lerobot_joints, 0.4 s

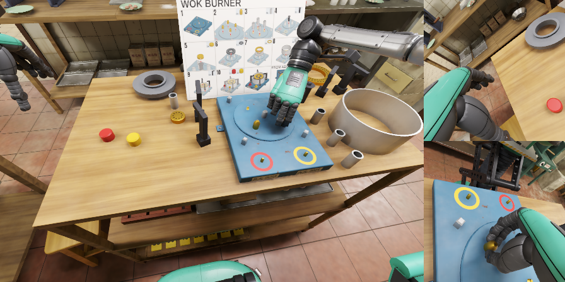R joints 106 49 -110 70 130 -100 -124, 486 -292 55, -1 0 -100, -80 60 1, 11, tips 14 35 124, 23 61 125, 6 60 124, -10 40 65, -21 39 58. L joints 101 72 -79 111 71 -73 41, 543 298 178, 0 0 -100, -100 -2 0, 96, tips 15 12 123, 21 -106 124, 4 -106 125, -13 -107 122, -28 -104 102. Torso joints 219. Base. Head -10 42. Camera 148 -14 422, 61 -13 -78, -17 -99 3
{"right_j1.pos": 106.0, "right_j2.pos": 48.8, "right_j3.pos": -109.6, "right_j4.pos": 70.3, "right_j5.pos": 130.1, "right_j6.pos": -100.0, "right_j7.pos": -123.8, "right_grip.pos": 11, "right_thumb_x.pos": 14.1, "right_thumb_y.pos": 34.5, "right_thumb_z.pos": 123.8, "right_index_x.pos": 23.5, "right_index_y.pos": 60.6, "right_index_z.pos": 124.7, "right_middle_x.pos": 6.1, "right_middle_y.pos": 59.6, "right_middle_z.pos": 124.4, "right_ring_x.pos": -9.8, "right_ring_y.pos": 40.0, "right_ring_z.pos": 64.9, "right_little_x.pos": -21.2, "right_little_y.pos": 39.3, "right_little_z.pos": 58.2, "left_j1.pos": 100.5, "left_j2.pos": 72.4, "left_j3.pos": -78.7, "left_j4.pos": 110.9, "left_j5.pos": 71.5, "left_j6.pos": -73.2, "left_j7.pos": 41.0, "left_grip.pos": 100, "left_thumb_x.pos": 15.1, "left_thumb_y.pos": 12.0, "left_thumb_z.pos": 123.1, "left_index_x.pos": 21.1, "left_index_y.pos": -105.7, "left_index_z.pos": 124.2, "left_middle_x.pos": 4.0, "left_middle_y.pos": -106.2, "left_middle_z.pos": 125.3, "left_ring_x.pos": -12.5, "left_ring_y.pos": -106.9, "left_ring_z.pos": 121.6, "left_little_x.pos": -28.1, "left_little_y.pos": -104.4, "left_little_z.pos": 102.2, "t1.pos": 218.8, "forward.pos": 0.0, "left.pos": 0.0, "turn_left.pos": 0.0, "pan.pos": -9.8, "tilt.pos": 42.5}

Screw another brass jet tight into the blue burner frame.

{"right_j1.pos": 111.4, "right_j2.pos": 68.2, "right_j3.pos": -112.5, "right_j4.pos": 90.1, "right_j5.pos": 132.0, "right_j6.pos": -69.2, "right_j7.pos": -79.4, "right_grip.pos": 0, "right_thumb_x.pos": 18.1, "right_thumb_y.pos": 57.2, "right_thumb_z.pos": 115.1, "right_index_x.pos": 22.2, "right_index_y.pos": 51.1, "right_index_z.pos": 121.4, "right_middle_x.pos": 5.2, "right_middle_y.pos": 49.5, "right_middle_z.pos": 120.3, "right_ring_x.pos": -9.7, "right_ring_y.pos": 40.0, "right_ring_z.pos": 60.8, "right_little_x.pos": -20.3, "right_little_y.pos": 39.2, "right_little_z.pos": 54.2, "left_j1.pos": 100.7, "left_j2.pos": 72.5, "left_j3.pos": -78.6, "left_j4.pos": 110.9, "left_j5.pos": 71.6, "left_j6.pos": -73.3, "left_j7.pos": 40.9, "left_grip.pos": 100, "left_thumb_x.pos": 15.1, "left_thumb_y.pos": 12.0, "left_thumb_z.pos": 123.1, "left_index_x.pos": 21.1, "left_index_y.pos": -105.7, "left_index_z.pos": 124.2, "left_middle_x.pos": 4.0, "left_middle_y.pos": -106.2, "left_middle_z.pos": 125.3, "left_ring_x.pos": -12.5, "left_ring_y.pos": -106.9, "left_ring_z.pos": 121.6, "left_little_x.pos": -28.1, "left_little_y.pos": -104.4, "left_little_z.pos": 102.2, "t1.pos": 217.5, "forward.pos": -0.1, "left.pos": 0.1, "turn_left.pos": 0.0, "pan.pos": -9.8, "tilt.pos": 42.5}
